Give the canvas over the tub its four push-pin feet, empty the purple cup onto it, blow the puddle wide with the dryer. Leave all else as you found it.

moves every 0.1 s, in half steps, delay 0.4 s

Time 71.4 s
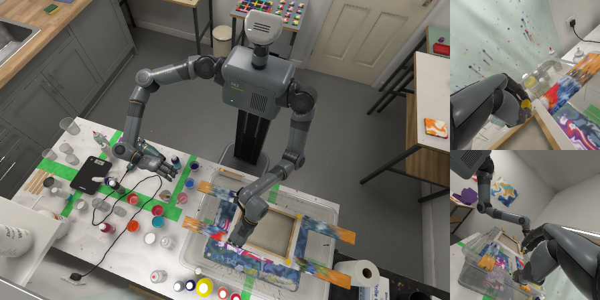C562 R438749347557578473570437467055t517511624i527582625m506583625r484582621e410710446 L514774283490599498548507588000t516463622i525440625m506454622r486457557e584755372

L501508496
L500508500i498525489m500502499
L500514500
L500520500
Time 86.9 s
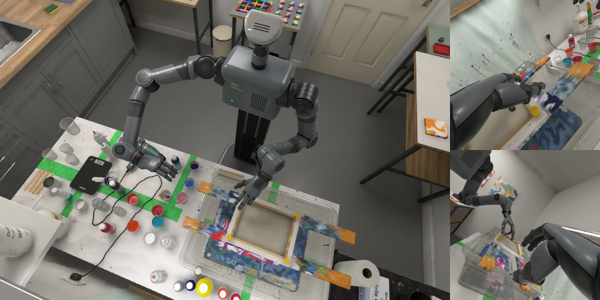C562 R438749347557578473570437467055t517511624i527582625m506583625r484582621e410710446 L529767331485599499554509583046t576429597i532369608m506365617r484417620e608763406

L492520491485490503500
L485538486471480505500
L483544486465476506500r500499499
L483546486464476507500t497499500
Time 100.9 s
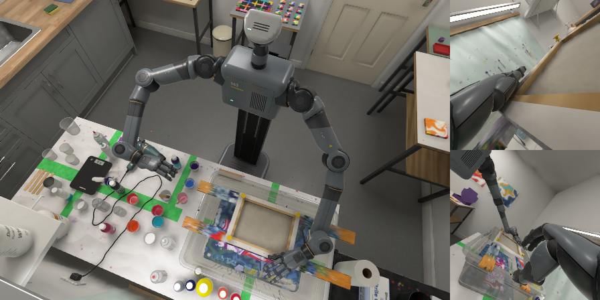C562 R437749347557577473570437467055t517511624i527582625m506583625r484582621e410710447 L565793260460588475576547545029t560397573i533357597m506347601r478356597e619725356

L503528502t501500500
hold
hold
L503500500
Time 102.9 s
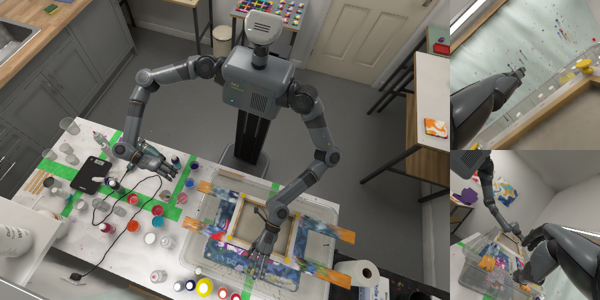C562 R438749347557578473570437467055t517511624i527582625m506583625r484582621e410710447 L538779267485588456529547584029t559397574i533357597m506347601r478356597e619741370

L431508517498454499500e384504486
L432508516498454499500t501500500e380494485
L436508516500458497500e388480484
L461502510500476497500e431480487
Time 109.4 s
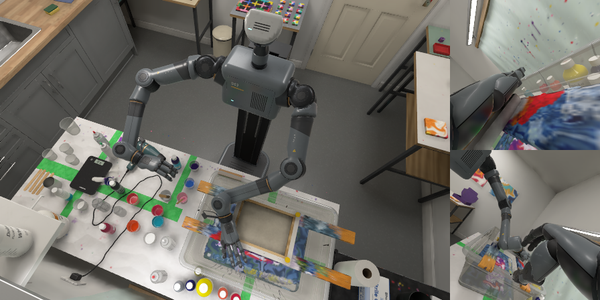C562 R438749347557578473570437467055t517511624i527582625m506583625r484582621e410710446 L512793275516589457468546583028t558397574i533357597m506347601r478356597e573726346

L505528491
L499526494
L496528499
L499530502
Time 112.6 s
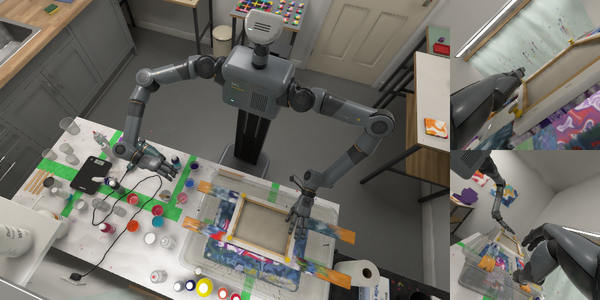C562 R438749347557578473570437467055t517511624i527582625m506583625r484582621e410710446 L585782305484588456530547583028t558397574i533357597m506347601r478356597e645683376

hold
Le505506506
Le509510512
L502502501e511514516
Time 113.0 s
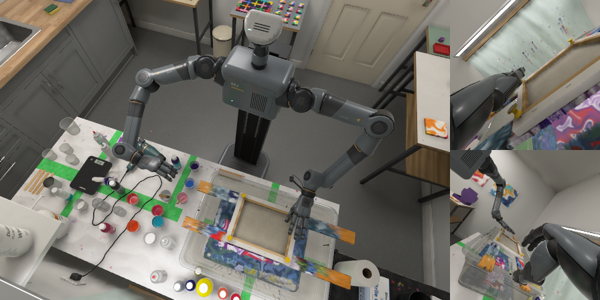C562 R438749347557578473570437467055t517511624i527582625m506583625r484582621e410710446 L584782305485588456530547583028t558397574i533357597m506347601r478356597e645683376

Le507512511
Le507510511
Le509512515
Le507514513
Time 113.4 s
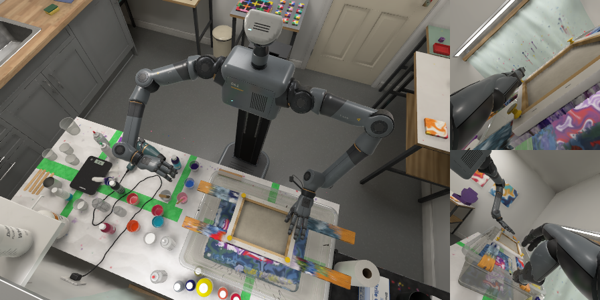C562 R438749347557578473570437467055t517511624i527582625m506583625r484582621e410710446 L584782305485588456530547583028t558397574i533357597m506347601r478356597e647685378

Le507514513
Le511516519
Le513520523
L500500500e515524527
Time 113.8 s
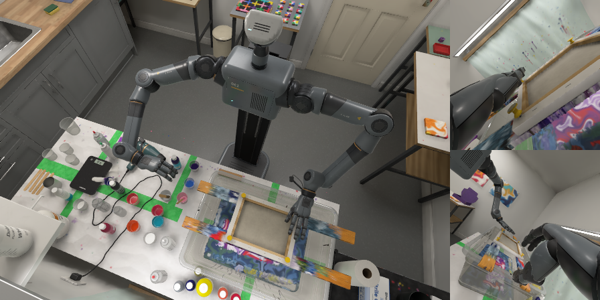C562 R438749347557578473570437467055t517511624i527582625m506583625r484582621e410710446 L585783305485588456530547583028t558397574i533357597m506347601r478356597e648687380

Le515530529
Le513540533
L497500500e514546541
Le511552544
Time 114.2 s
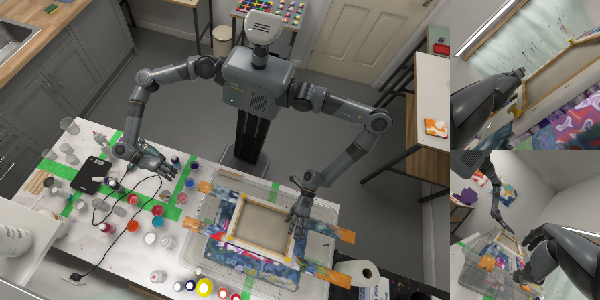C562 R438749347557578473570437467055t517511624i527582625m506583625r484582621e410710446 L585782305485588456530547583028t558397574i533357597m506347601r478356597e651692385

Le509556550
Le505558552
Le499562553
L500500500e496550540
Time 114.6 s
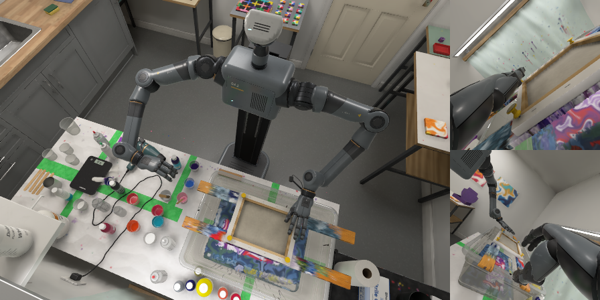C562 R438749347557578473570437467055t517511624i527582625m506583625r484582621e410710446 L584783305485588456530547583028t558397574i533357597m506347601r478356597e653698391

hold
hold
hold
L497526500
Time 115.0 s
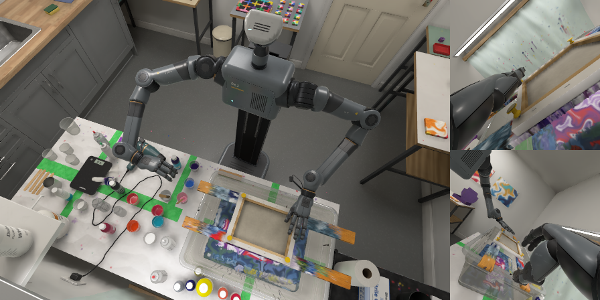C562 R438749347557578473570437467055t517511624i527582625m506583625r484582621e410710446 L585783305485588456529547583028t558397574i533357597m506347601r478356597e654711402

L496550499500502503500
L496550499
L499536502
L499518502
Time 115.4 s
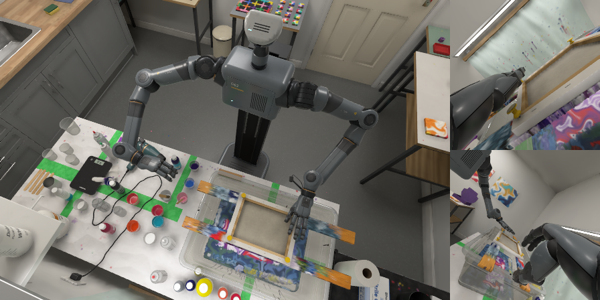C562 R438749347557578473570437467055t517511624i527582625m506583625r484582621e410710446 L584783305485588456530547583028t558397574i533357597m506347601r478356597e654714404

hold
hold
hold
hold
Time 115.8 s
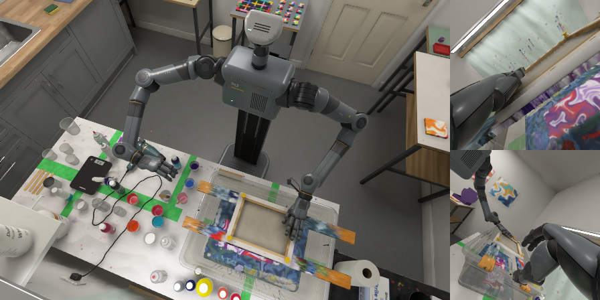C562 R438749347557578473570437467055t517511624i527582625m506583625r484582621e410710447 L584792305483588456530547583028t558397574i533357597m506347601r478356597e650725408

L502508504
L502510507
L501514508e495510509
L501516508
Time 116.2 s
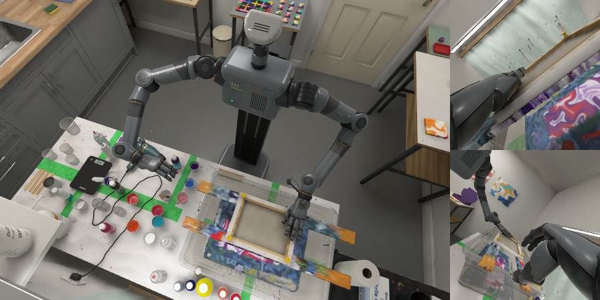C562 R438749347557578473570437467055t517511624i527582625m506583625r484582621e410710447 L584792305484588456530547583028t558397574i533357597m506347601r478356597e650725408

L501518506
L501522506
L500526503
L502528501
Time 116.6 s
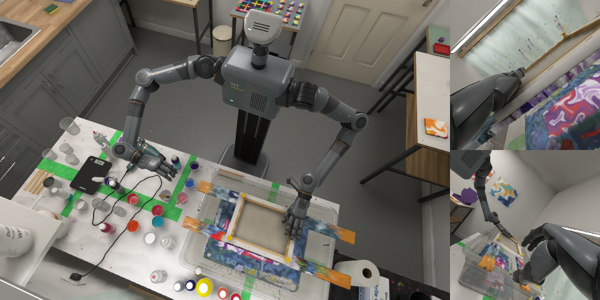C562 R437749347557577473570437467055t517511624i527582625m506583625r484582621e410710446 L583793306484588456530547583028t558397574i533357597m506347601r478356597e650725408

L502530501
L500526500
hold
hold
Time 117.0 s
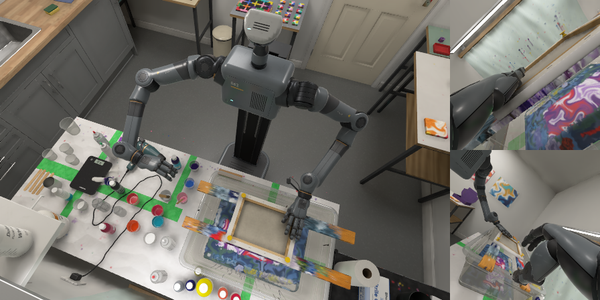C562 R437749347557577473570437467055t517511624i527582625m506583625r484582621e410710446 L584794306484589457530546583028t558397574i533357597m506347601r478356597e650725408

hold
L500494497
L501462493
L501430488495498504500e519448489
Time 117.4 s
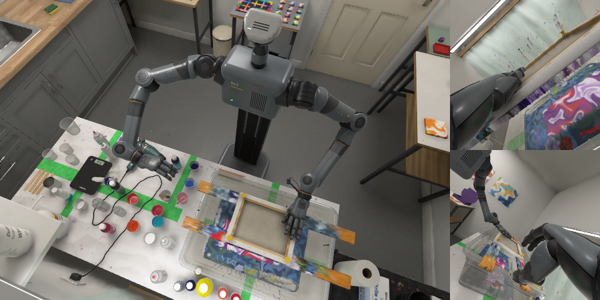C562 R437749348557577473570437468055t517511624i527582625m506583625r484582621e410710446 L584794306484589456530546583028t558397574i533357597m506347601r478356597e650726408

L510416497495496504500e524430496
L535416507494490508500
L562422508491484511500
L588428508488480516500
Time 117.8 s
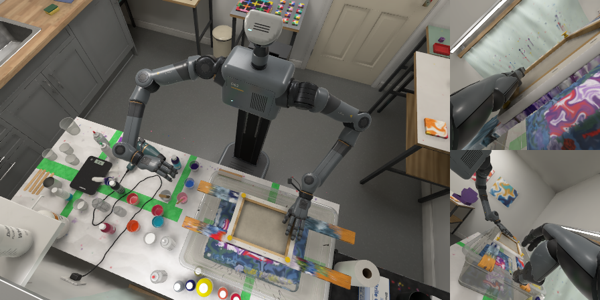C562 R438749347557578473570437467055t517511624i527582625m506583625r484582621e410710446 L584789305484589457530546584028t558397574i533357597m506347601r478356597e651722406

L606432507486476517500
L616438507486472517500
L616444507485472519500
L618456508484470521500
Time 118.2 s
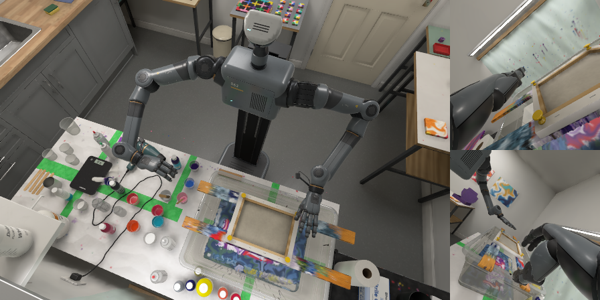C562 R437749347557577473570437467055t517511624i527582625m506583625r484582621e410710447 L596769306482584449517554583028t558397574i533357597m506347601r478356597e655712419

L621466508484470521500
L623472507484470521500
L616478507485472519500
L570488504491482511500
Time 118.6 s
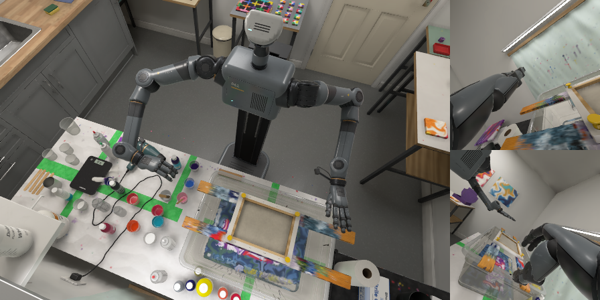C562 R438749347557578473570437467055t517511624i527582625m506583625r484582621e410710446 L619757307482577438495562578028t558397574i533357597m506347601r478356597e650720437

L523496500
L501498498500498500500
hold
hold
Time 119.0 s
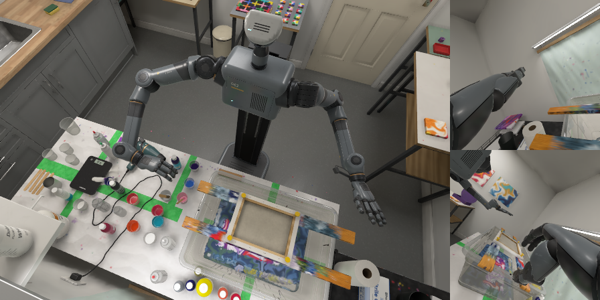C562 R438749347557578473570437467055t517511624i527582625m506583625r484582621e410710446 L645751308486567427470567568028t558397574i533357597m506347601r478356597e636736446

hold
hold
L460514476502520494500e494522472
L421526451504538485500
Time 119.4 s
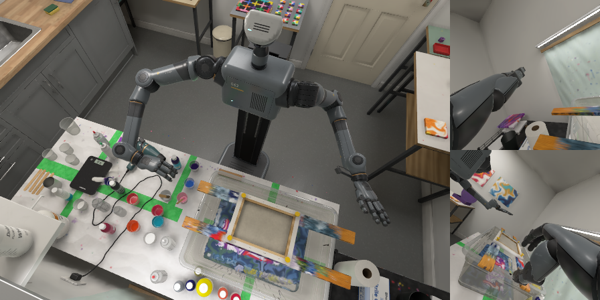C562 R438749347557578473570437467055t517511624i527582625m506583625r484582621e410710447 L645751308487567427468567567028t558397574i533357597m506347601r478356597e636737446

L407532440505544484500
L404532441505546484500
L406530442504546482500
L407528443504544482500
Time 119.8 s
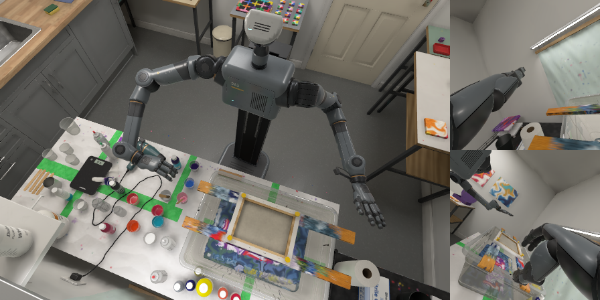C562 R438749347557578473570437467055t517511624i527582625m506583625r484582621e410710446 L639753305482568429477567570028t558397574i533357597m506347601r478356597e635739444

L406528445505542484500e505506405
L406530445505542484500
L406534442504540485500
L406534442505538486500
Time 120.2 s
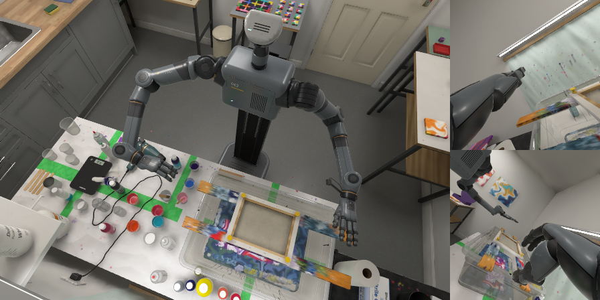C562 R438749347557578473570437467055t517511624i527582625m506583625r484582621e410710446 L615761290467574442516565574028t558397574i533357597m506347601r478356597e637744422

L407534443504536488500
L409534444503536487500
L406534445503536487500
L408534446503534487500
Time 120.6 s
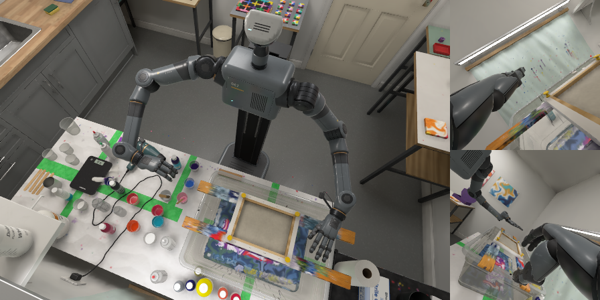C562 R438749347557578473570437467055t517511624i527582625m506583625r484582621e410710447 L597768280461580454542560568028t558397574i533357597m506347601r478356597e636745405

L417544450504530488500
L434552458503524490500
L460558476501514493500
L485560493
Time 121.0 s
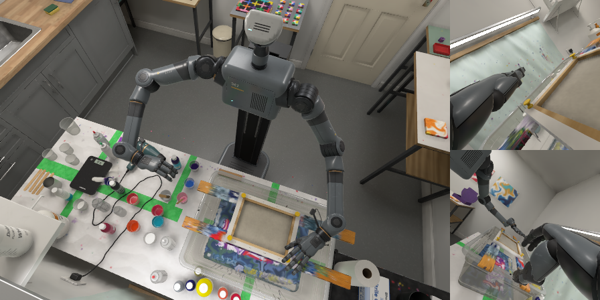C562 R438749347557578473570437467055t517511624i527582625m506583625r484582621e410710447 L576776268458585468565553555028t558397574i533357597m506347601r478356597e628743382

L499550502
L502534501
hold
L500506500500500500500
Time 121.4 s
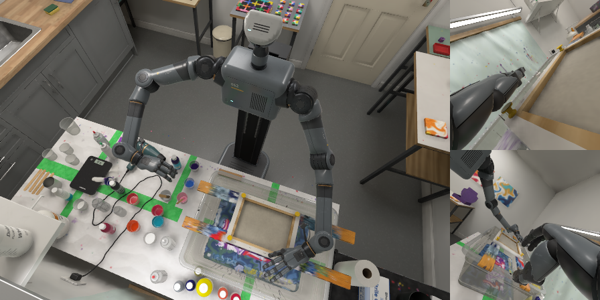C562 R437749347557578473570437467055t517511624i527582625m506583625r484582621e410710447 L564788261459588477576547544028t558397574i533357597m506347601r478356597e613741365

hold
hold
L502512501
L502518501
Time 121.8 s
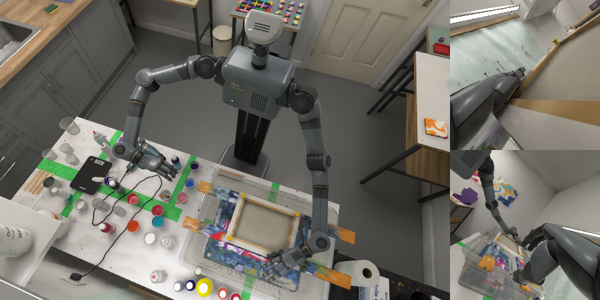C562 R438749347557578473570437467055t517511624i527582625m506583625r484582621e410710446 L564794261459588476576548544028t558397574i533357597m506347601r478356597e608742363

L504522501
L506526502
L508530506
L508532509
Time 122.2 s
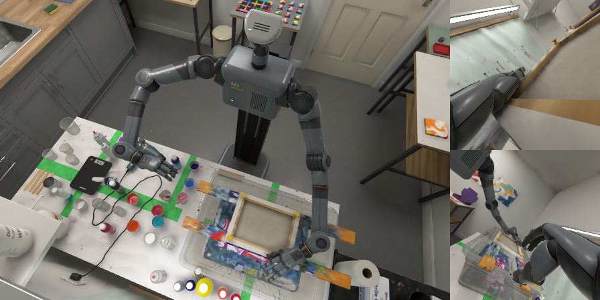C562 R438749347557578473570437467055t517511624i527582625m506583625r484582621e410710446 L564794261459588476576548544028t558397574i533357597m506347601r478356597e608742363

L507534508
L502534507
L502536507
L504538505
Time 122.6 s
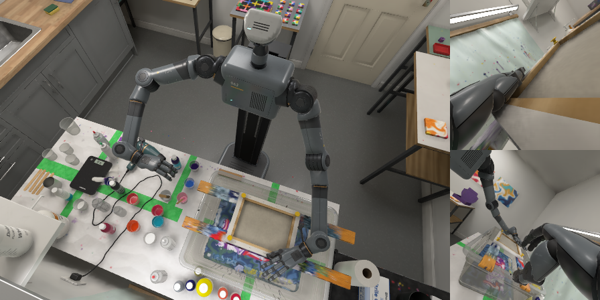C562 R437749348557577473570437467055t517511624i527582625m506583625r484582621e410710446 L564794261460588475576547544028t558397574i533357597m506347601r478356597e607742363

hold
hold
L508540506
L511542509
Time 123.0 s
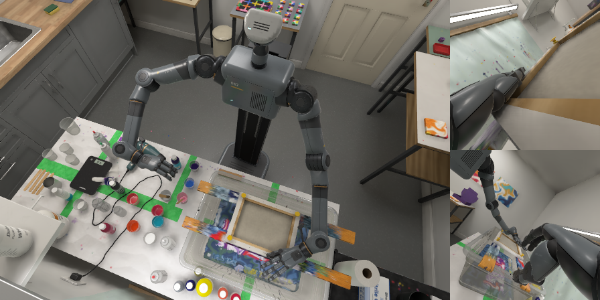C562 R437749348557577472570437467055t517511624i527582625m506583625r484582621e410710446 L564794262460588476577547544028t558397574i533357597m506347601r478356597e608742363

L509544505
L507546501
L500546503
L498546506
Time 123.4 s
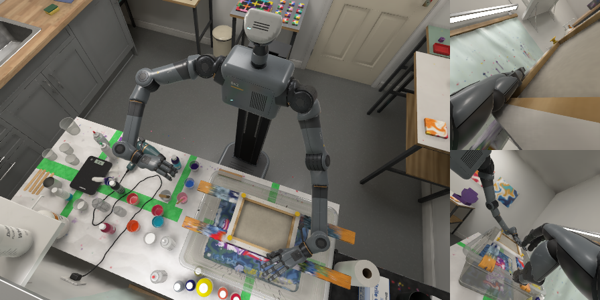C562 R437749348557577472570437468055t517511624i527582625m506583625r484582621e410710446 L564794262460588476577547544028t558397574i533357597m506347601r478356597e608742363

L500546510
L503546512
L504550511
R501502493 L504552508
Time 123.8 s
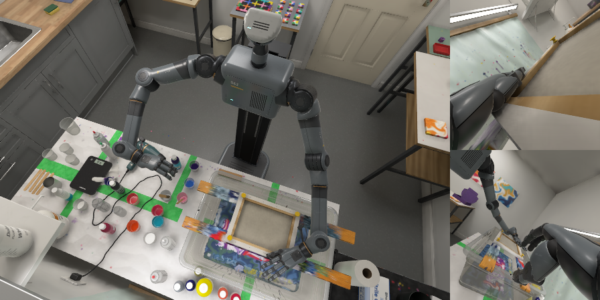C562 R438749348557577472570437468055t517511624i527582625m506583625r484582621e410710446 L564795261460588475577547544028t558397574i533357597m506347601r478356597e607742362

hold
hold
L504552508
L502508491502500501500
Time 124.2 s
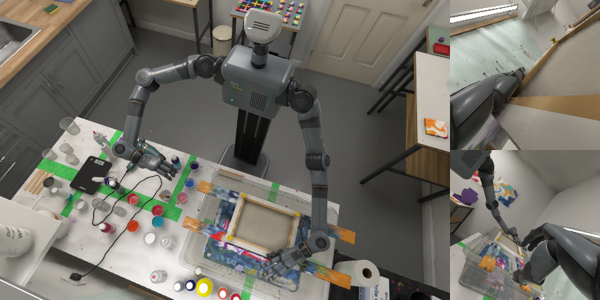C562 R437749348557577472570437468055t517511624i527582625m506583625r484582621e410710446 L564795262460588475577547544028t558397574i533357597m506347601r478356597e607742363

hold
hold
hold
hold
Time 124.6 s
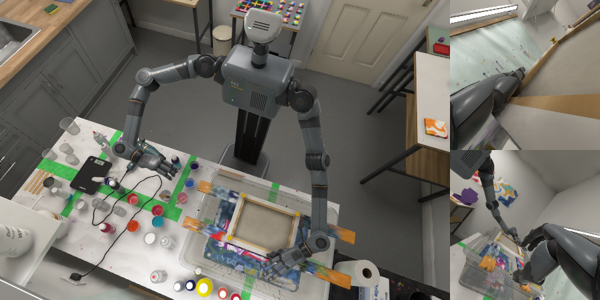C562 R437749348557577472570437468055t517511624i527582625m506583625r484582621e410710446 L564795262460589476577546544028t558397574i533357597m506347601r478356597e607742362

hold
L503504500
L503476500
L503444502500498500500
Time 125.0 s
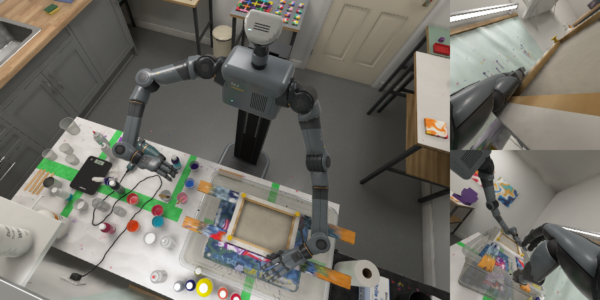C562 R438749347557578473570437467055t517511624i527582625m506583625r484582621e410710446 L564794260460588476577547544028t558397574i533357597m506347601r478356597e607741362

L514424511499494502500
L533424523498486506500
L560434540497476513500
L585444554496466515500
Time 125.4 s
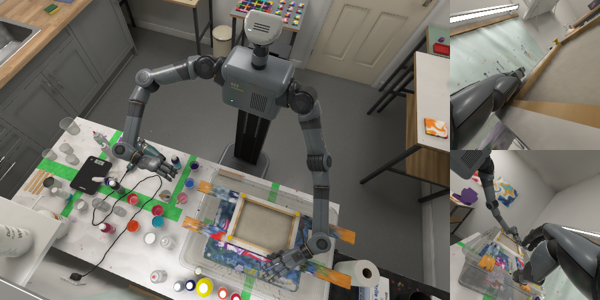C562 R437749347557578473570437467055t517511624i527582625m506583625r484582621e410710447 L564791260460589476577547544028t558397574i533357597m506347601r478356597e609741363

L597450561495460516500e573510618
L599450562496458518500e559506619
L599450562496458518500
L596452562495458516500
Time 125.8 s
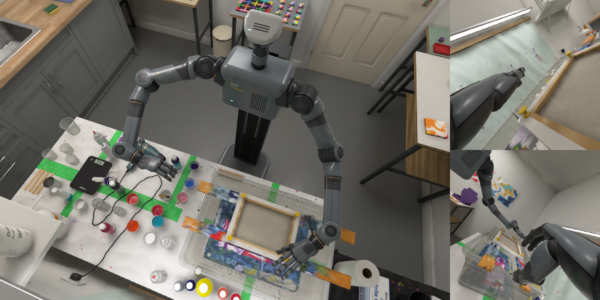C562 R437749347557578473570437467055t517511624i527582625m506583625r484582621e410710447 L574775266459586469567551554028t558397574i533357597m506347601r478356597e624741373

L599460562495458516500
L603468563495456516500
L605476564495456516500
L605480564495456519500
